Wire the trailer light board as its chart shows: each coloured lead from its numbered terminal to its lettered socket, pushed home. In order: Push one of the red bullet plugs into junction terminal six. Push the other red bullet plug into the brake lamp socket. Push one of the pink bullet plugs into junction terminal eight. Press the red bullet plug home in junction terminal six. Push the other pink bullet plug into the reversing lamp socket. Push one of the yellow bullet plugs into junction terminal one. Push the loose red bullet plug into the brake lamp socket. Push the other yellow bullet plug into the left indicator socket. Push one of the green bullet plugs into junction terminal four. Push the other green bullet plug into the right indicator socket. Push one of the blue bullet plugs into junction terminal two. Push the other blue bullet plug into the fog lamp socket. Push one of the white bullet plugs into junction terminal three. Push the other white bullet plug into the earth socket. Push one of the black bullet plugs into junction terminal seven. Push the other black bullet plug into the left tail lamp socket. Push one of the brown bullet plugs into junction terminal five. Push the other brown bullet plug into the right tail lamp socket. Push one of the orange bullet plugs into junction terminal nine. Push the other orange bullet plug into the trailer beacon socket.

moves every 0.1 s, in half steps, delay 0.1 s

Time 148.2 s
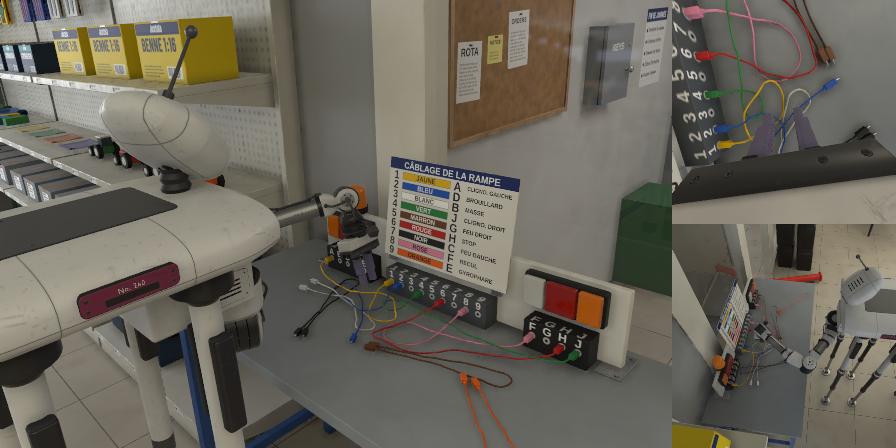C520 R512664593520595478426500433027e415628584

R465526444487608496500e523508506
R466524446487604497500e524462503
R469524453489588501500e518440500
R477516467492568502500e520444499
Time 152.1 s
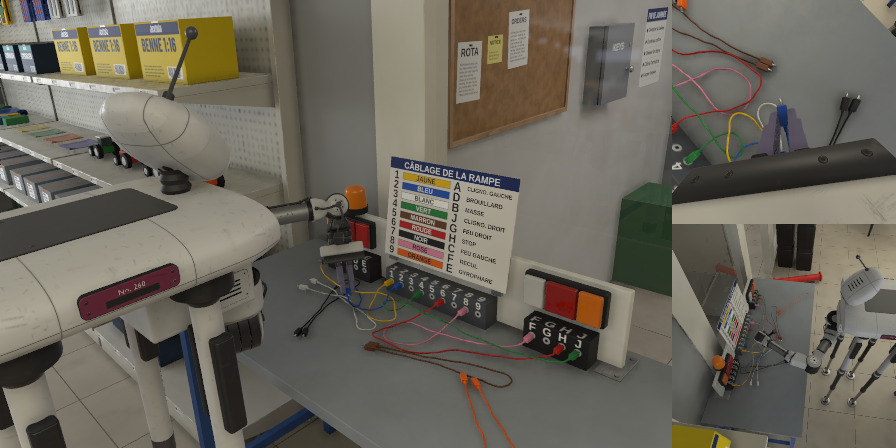C520 R498666590512590459404500471012e408620580

R488482596500406500500e457480477
R487484598502404499500e460476475
R487488598502404499500e468470476
R486492597502404499500e475466477
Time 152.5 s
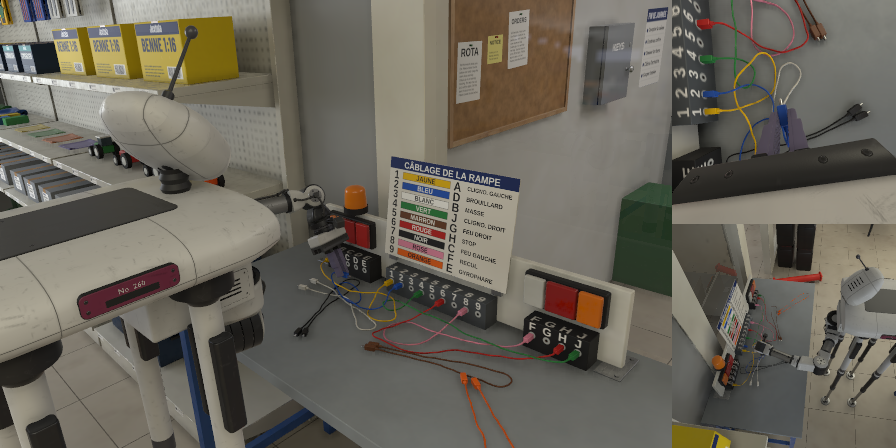C520 R496663609536590475443500418012e400615576

R488496596502404499500e486464482
R488500596500406500500e496460484
R487500594502408499500e501478493
R488502591503412501500e508484498
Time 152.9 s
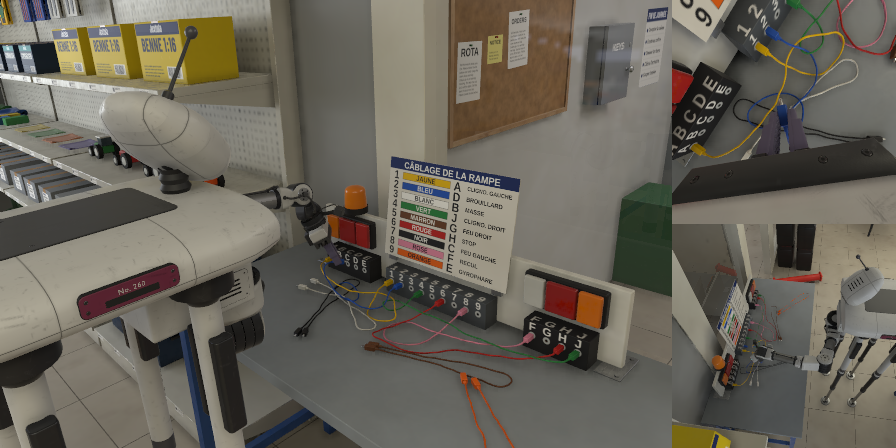C520 R493662629544590502506499400012e396608572

R493512587503416501500e519500511
R500524583503422501500
R509548567500444500500
R517564552501466502500
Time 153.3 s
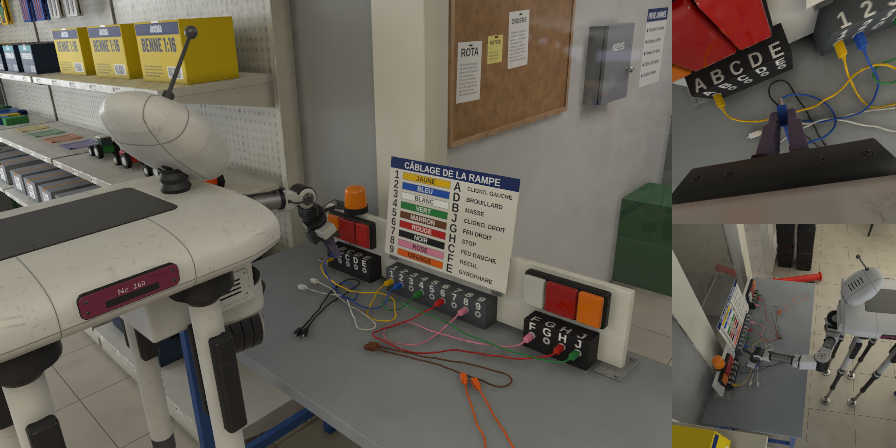C520 R492665646536590526559500420012e400607573

R522572534e538528526
R523568524503496501500e529532521
R522560516502500499500e522532518
R520550512e518528513
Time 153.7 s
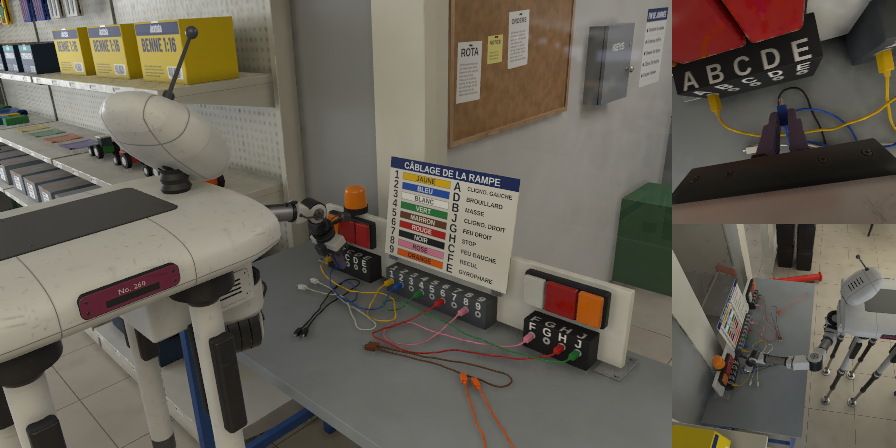C520 R496679653533590530567500426012e407612578

R511530508e513516509
hold
hold
hold
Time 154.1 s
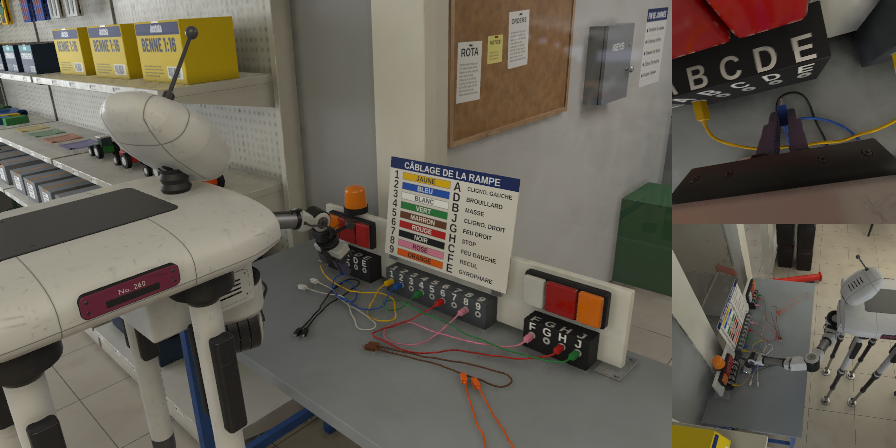C520 R498684655533590530567500426012e410616580

R500500500
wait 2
R509498509
R518498518
R520500517
R515500512
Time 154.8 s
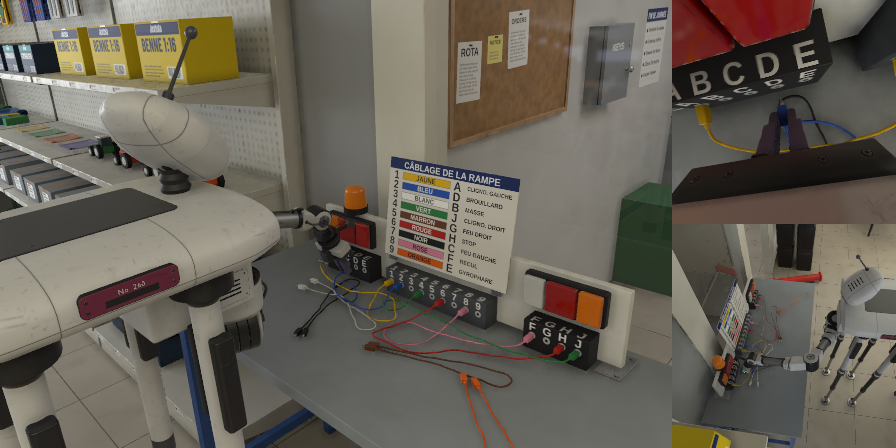C520 R500684657533590530567500426012e413617582

R510500511
R512500510
R512500510
R513500512
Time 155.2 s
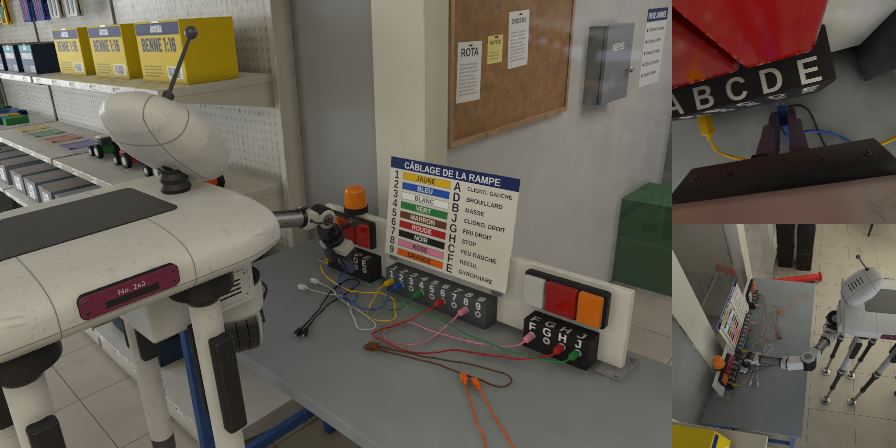C520 R502684659533590530567500426012e416619583

R515500512
R515500512
hold
R509500509
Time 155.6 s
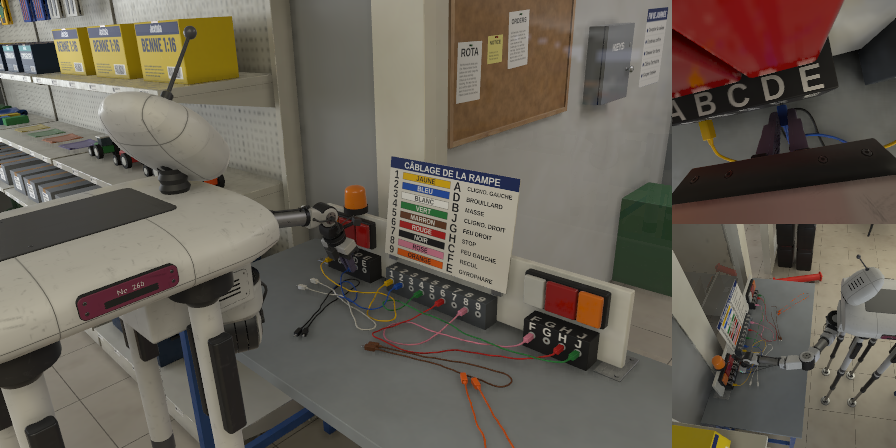C520 R504683660532590529567500426012e418619583

R508500507
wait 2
R504500503
R500500500e494490496
R499500498
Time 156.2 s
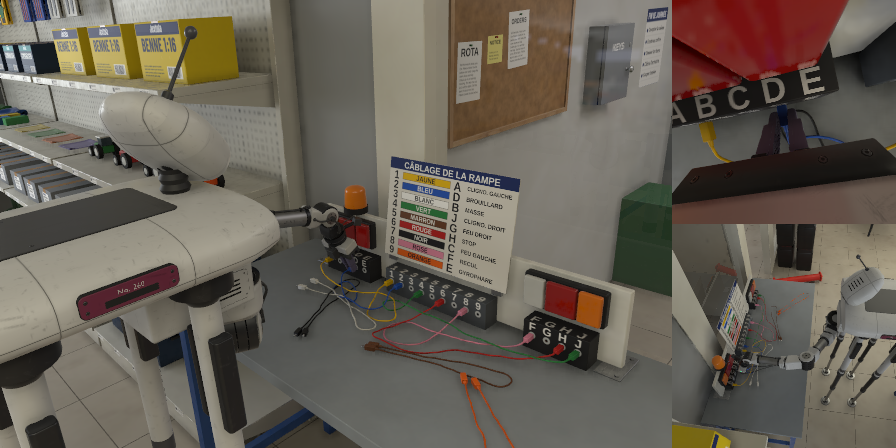C520 R504684660533590529567500426012e418619583

hold
hold
R499500498500500500512
hold
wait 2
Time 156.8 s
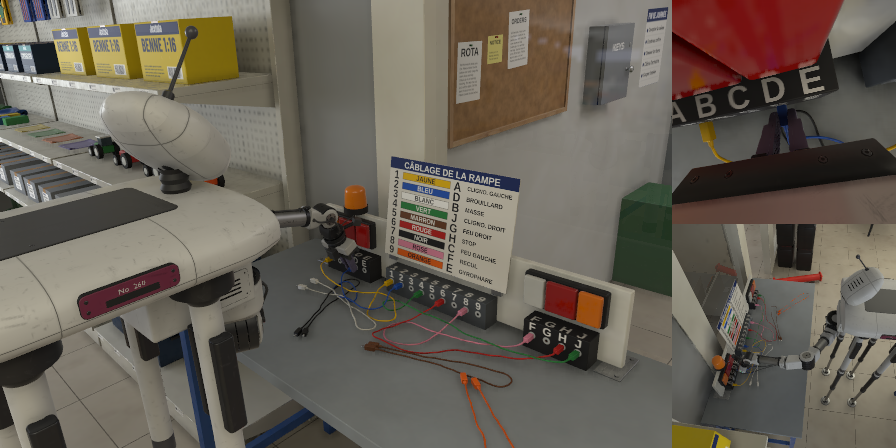C520 R504684660533589530567500426012e417618583

hold
hold
R497494499
R489468492
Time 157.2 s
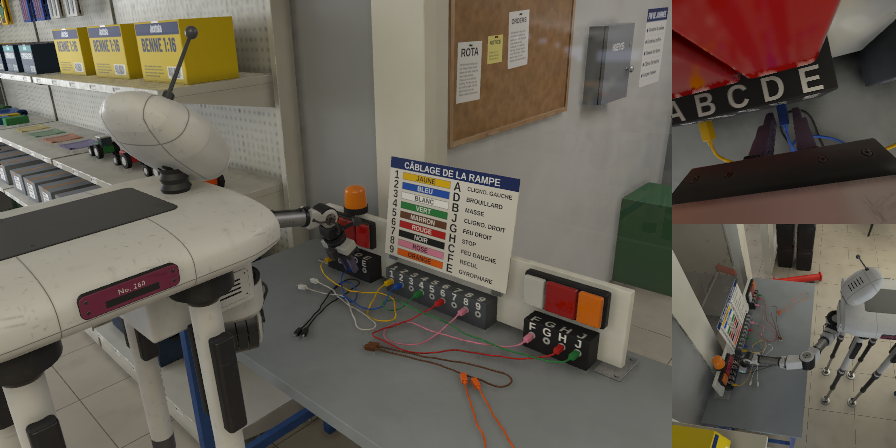C520 R504683660533590530567500426024e417618583

R478438482
R468414473e460450475
R461410468500496500500
R458428470500472500500e459458472
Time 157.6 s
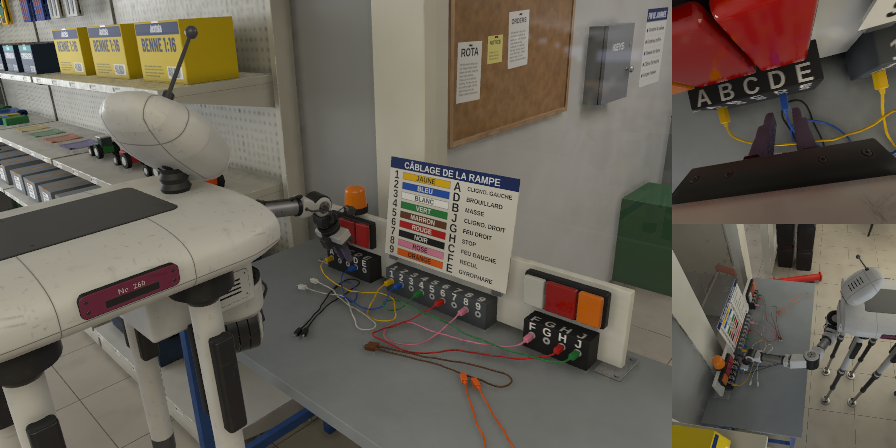C520 R499671656533589530567500426024e412612580

R455456473498446501500e462482479
R458484479498426501500e477500489
R459502485500416500503e495500498
R461512486500410500500e508510507
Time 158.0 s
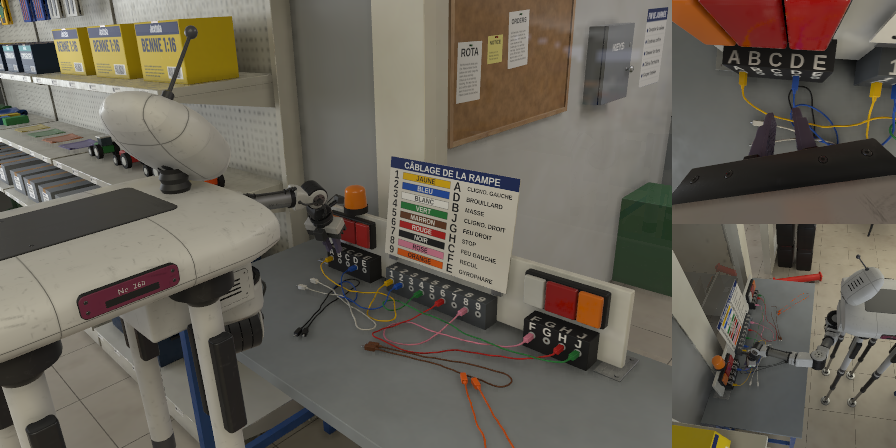C520 R489663650516590541594500465024e405607575

R460512487498408501500e519506511
R459514485498406501500e530498511
R457514486500404500500
R456514484500404500500e536514518
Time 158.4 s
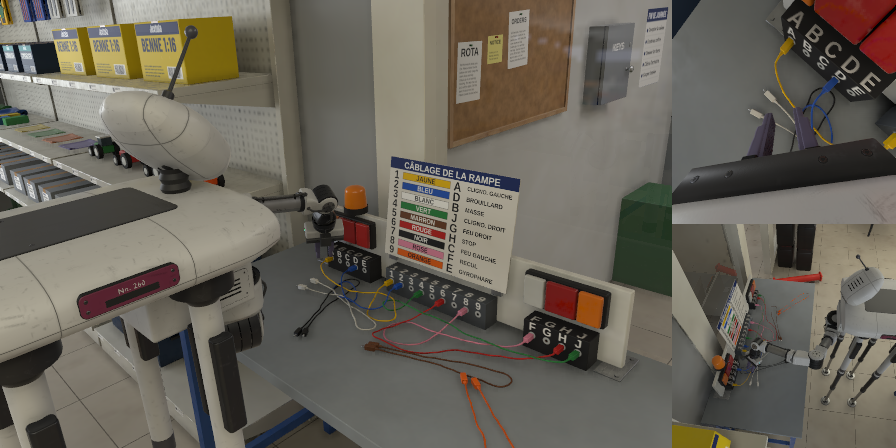C520 R482666648491590542598500521027e408607577

R456512484498406501500
R464512487498418501500
R472510489500436500500
R483506493500462500500
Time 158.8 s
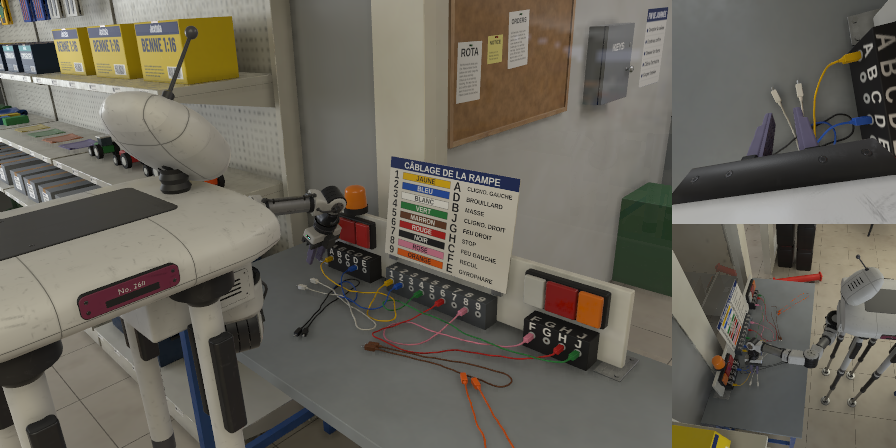C520 R474668645469591529568500573027e414610580

hold
hold
hold
hold
R490524507500498500500
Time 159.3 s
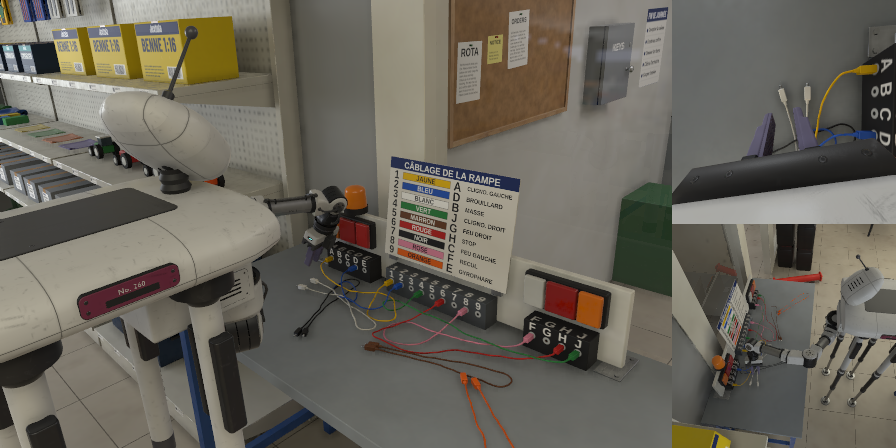C520 R472669644466591525559500581027e416611581

R481548512500496500500e493520504
R474568515500494500500e491528505
R472570516500494500500
R474566515500494500500
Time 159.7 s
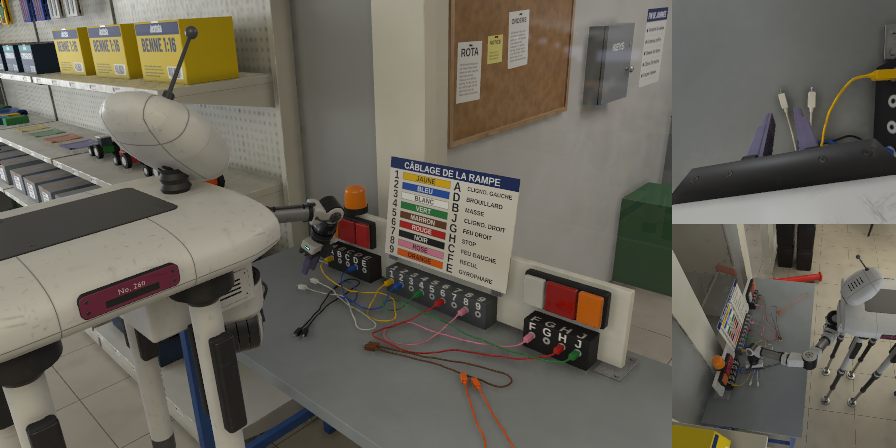C520 R468678647465591524557500582027e415615581

R480558513500494500500
R487546509
R494536505
R498526501
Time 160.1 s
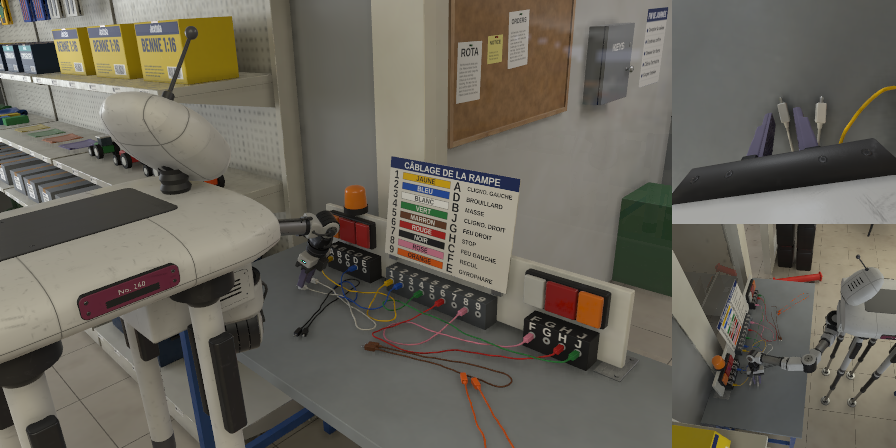C520 R464690649464591522554500584027e414622583

R500518500e500502500
R500510500
hold
hold
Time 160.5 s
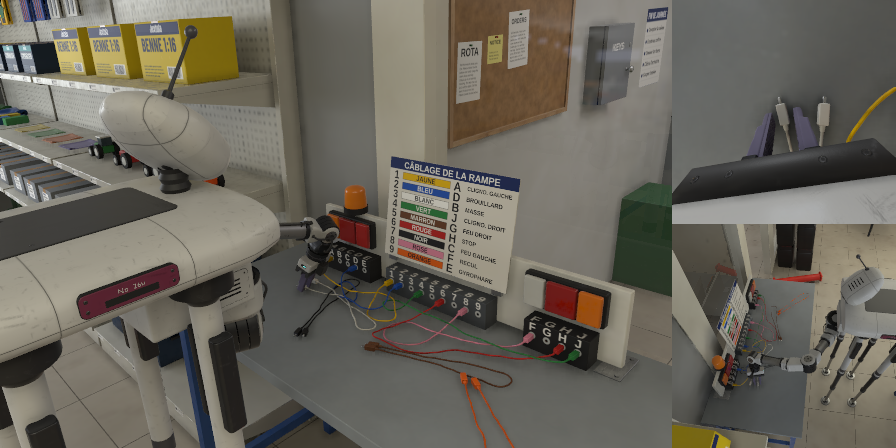C520 R464692649464591523554500584027e414623583

R500504500500500500473
hold
hold
hold
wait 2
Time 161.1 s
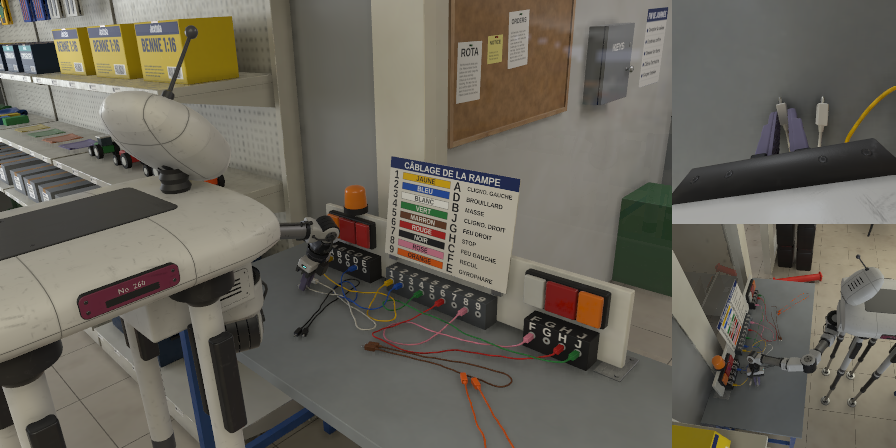C520 R465692650465591523554499584013e414623583

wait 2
R497470499
R497436499
R501408502e500454491
R502402499e504448489
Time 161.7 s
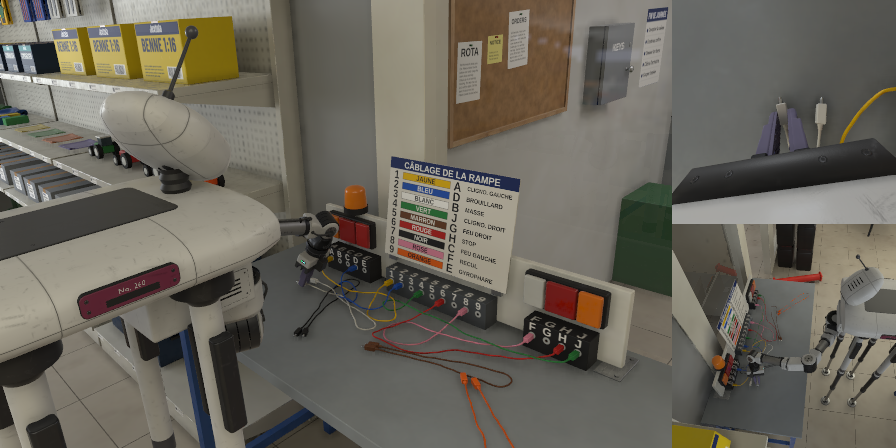C520 R464687649465591523554500584012e413620582

R507400496500504500500e503448487
R517406489500514500500e500452487
R542432472500534500500e495460487
R566462457501554502500
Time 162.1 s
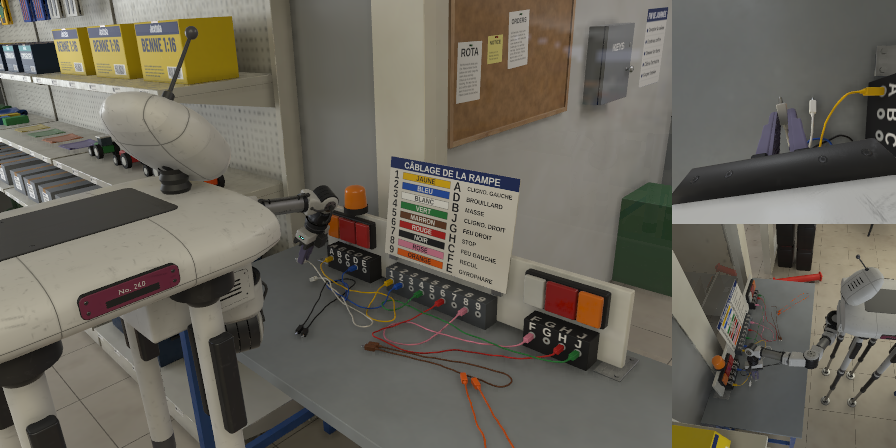C520 R467665648466591525560500580012e413608579

R582488445500566500500
R585496443500570500500e491494496
R587500442500570500500e494496496
R589500441500570500500
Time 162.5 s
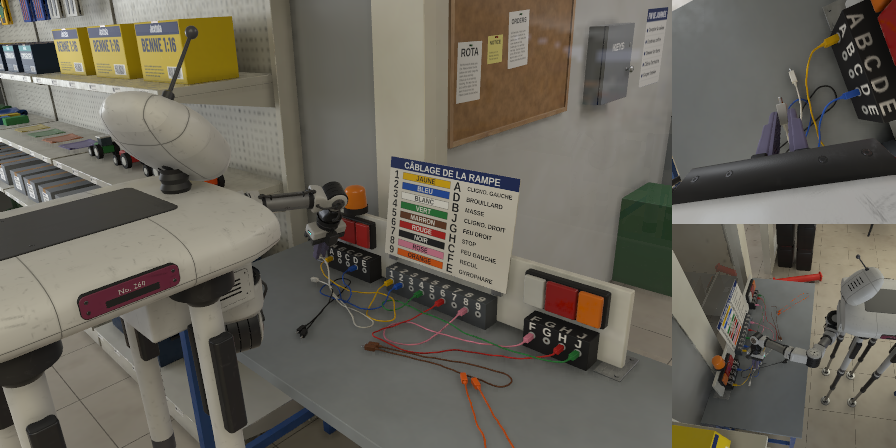C520 R481662638478590537586500551012e412607578

R589502441497572499500e501506502
R589502441497572499500e502508504
R590500439500574500500e505512506
R592500438502574499500e512516510
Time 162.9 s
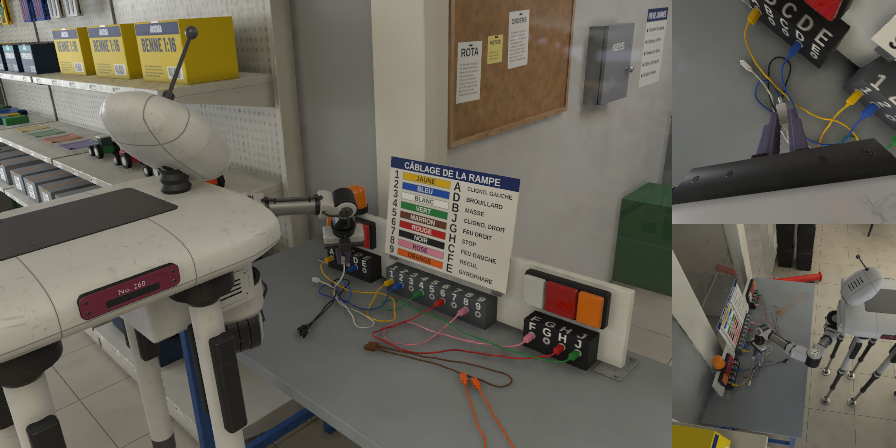C520 R501662625501590543600500496012e412608579

R592500438499574498500e517520512
R591502440499572498500e522524513
R588514448499568498500e529532517
R586528456500562500500e537536519
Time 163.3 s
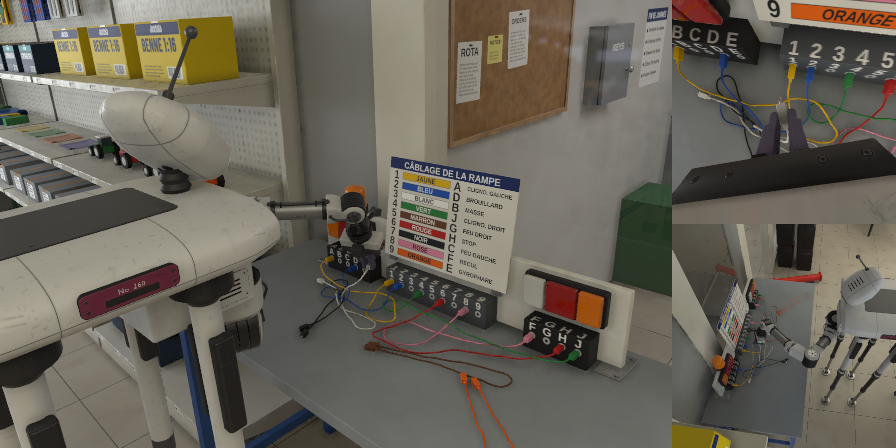C520 R518662614521590539588500452012e415611580

R570548478500544500500e539540519
R551562499500526500500e532538515
R535566511
R526560516
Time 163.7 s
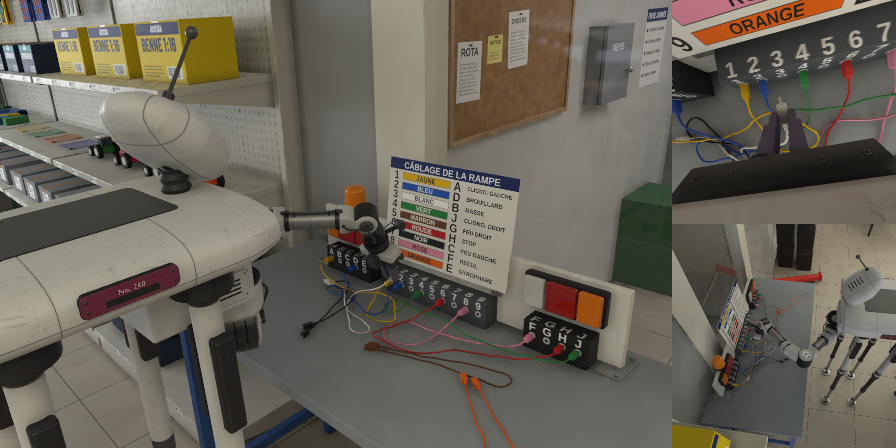C520 R532671609532590530568500426012e423618584

R519554515
R514546513
R509528509
R502512504
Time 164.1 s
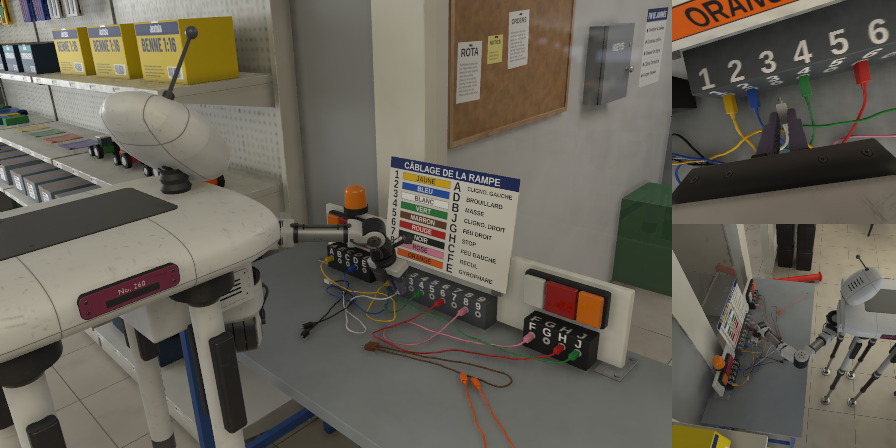C520 R537682612532590529567500426012e427625586

hold
hold
hold
R508500507
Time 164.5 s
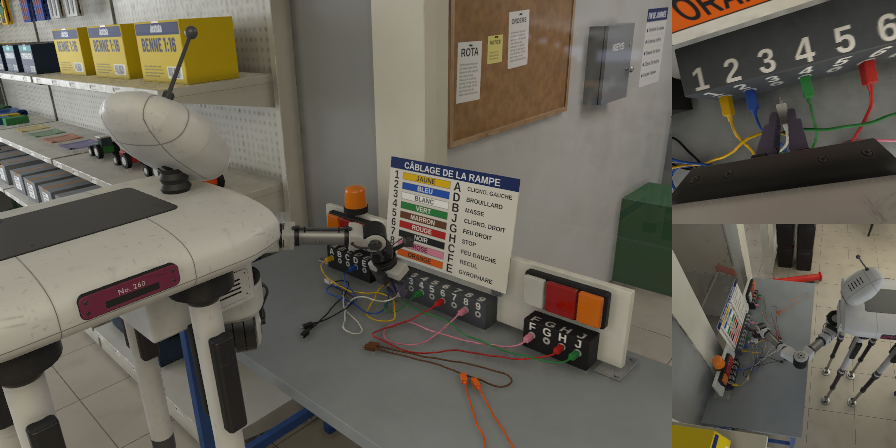C520 R537684613532590530567500426012e428626586

R514502513500502500500
R516502514e514500502
R513500512e512496501
R512498510
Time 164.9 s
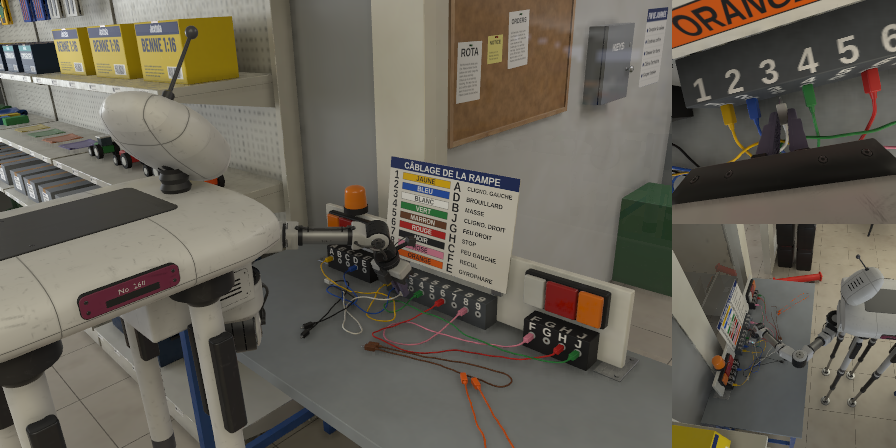C520 R539684615533590529566500425012e430626587

R512500510
R512500510
R513500512
R515500512
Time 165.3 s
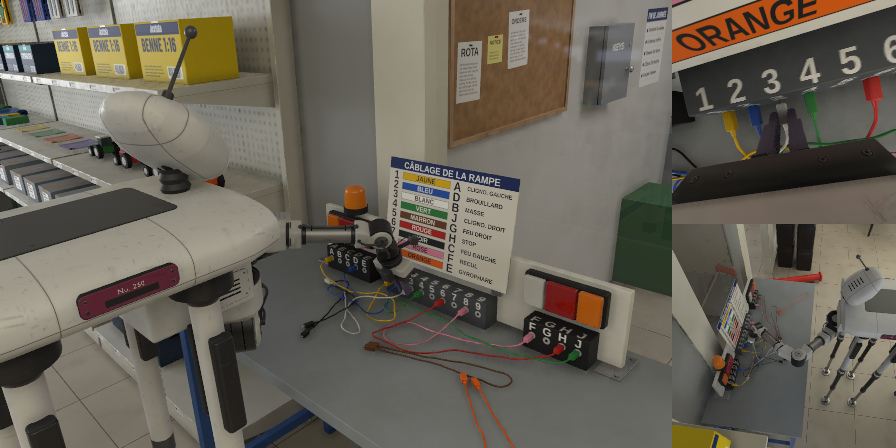C520 R541684616532590529566500425012e432626587

R516500514
hold
hold
R505500504503500496500
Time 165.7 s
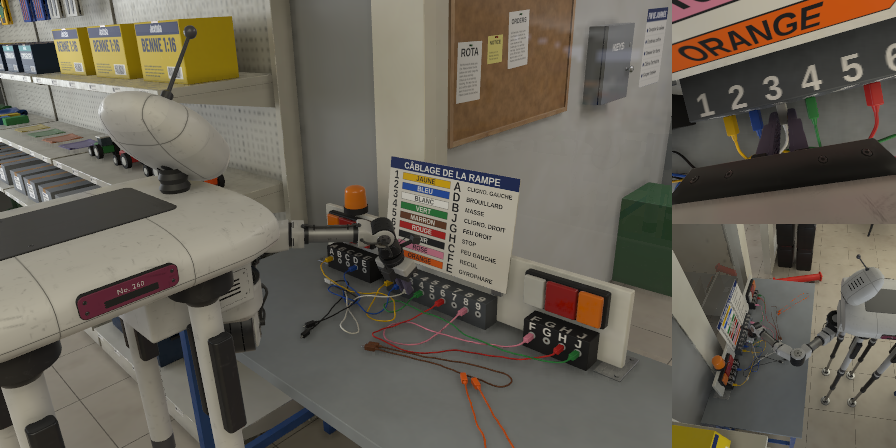C520 R542684617531591528567500425012e434627587

R500500500
R499500498
hold
hold
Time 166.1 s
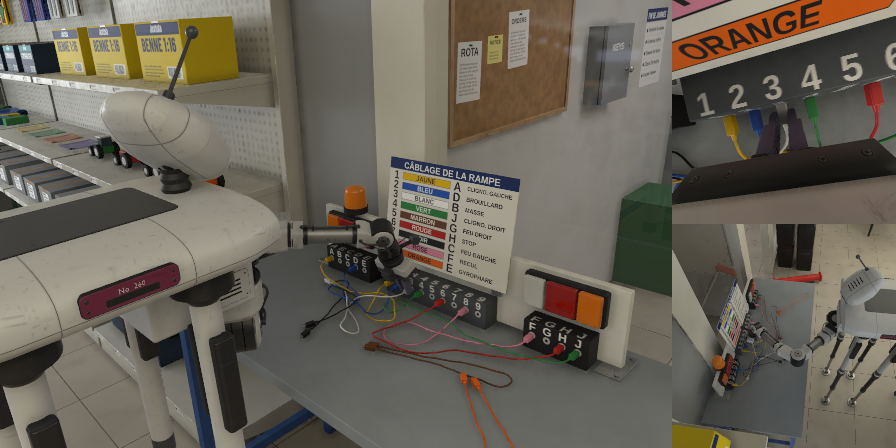C520 R542684617532590529567500425012e433627587

hold
hold
R499498498
hold
hold
R498498496500500500512
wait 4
R498498501
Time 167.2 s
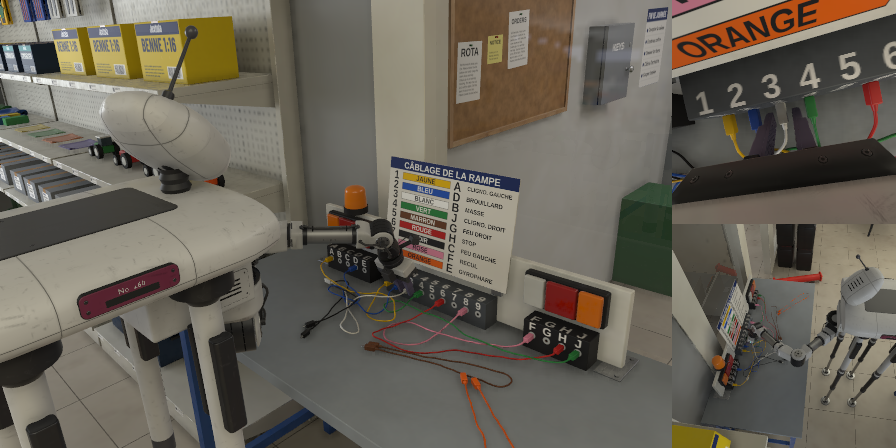C520 R542684617533590529567500425024e433627587

R494484496
R484456486e479470495
R472426476e466454490
R465408471e462450488
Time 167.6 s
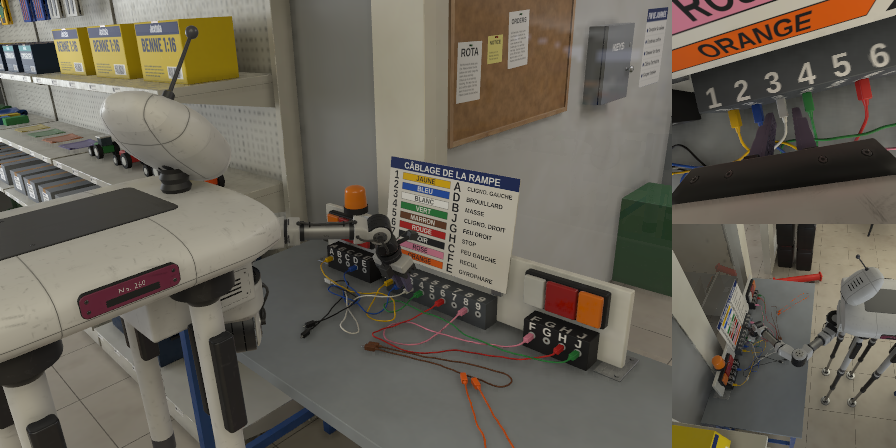C520 R540678615533590530567500425024e431625586

R452414486500488500500e459452485
R434436511498466501500e458454483
R415466541498444501500e458464483
R407492563498430501500e466474486
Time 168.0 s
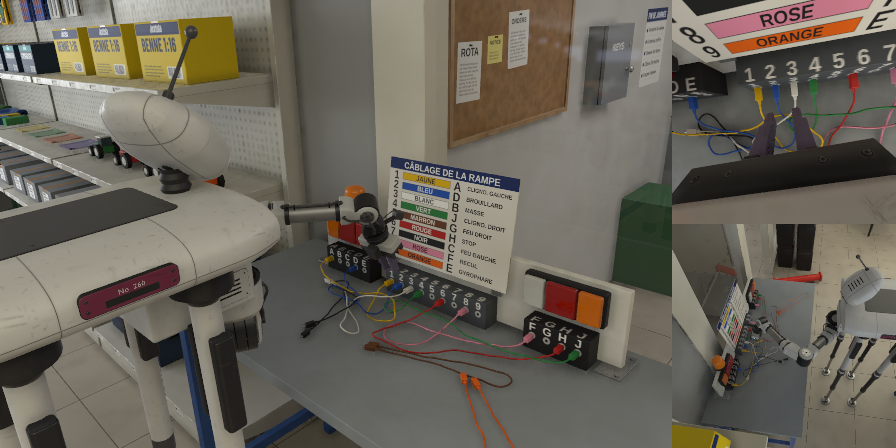C520 R528663614528590534577500436024e423615583

R402510577500422500503e474480489
R400514582500418500500e482486491
R396514582499418503500e490490494
R394514583499416503500e499496498
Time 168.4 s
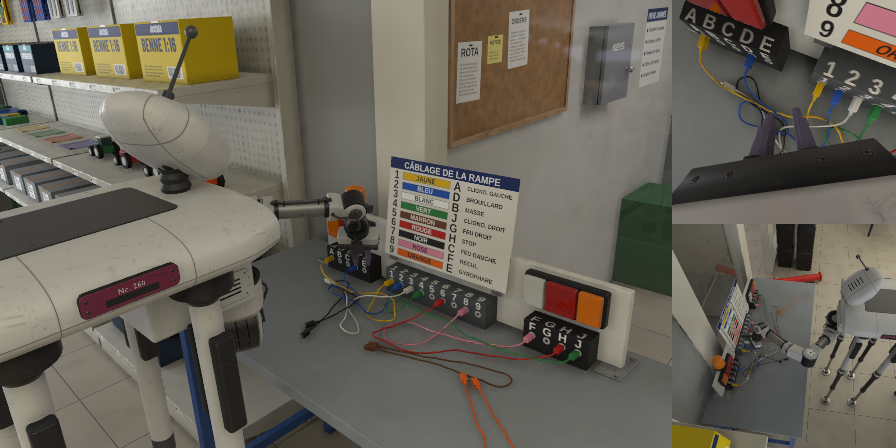C520 R508664629507590543599499486026e417610581

R395514585501416502500e505500502
R395514585500414500500e512506505
R404514576500422500500e515512508
R422510562500436500500e517510507
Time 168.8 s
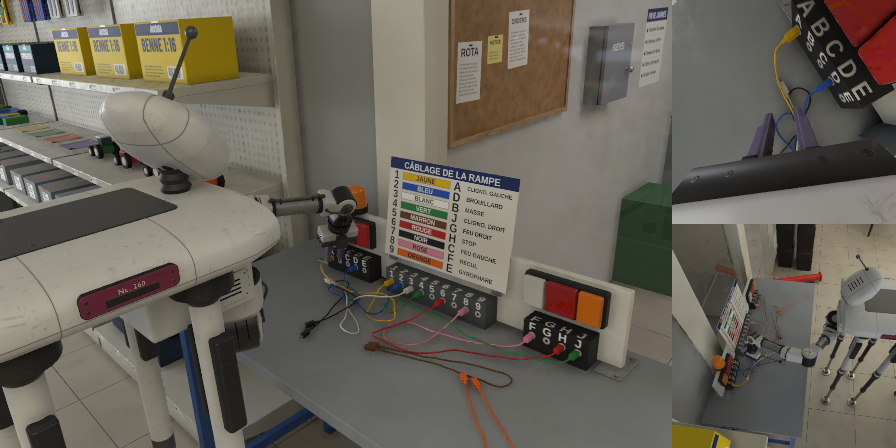C520 R487667646482591538590500544027e417610581

R449508542501458502500
R476504519501480502500
hold
hold
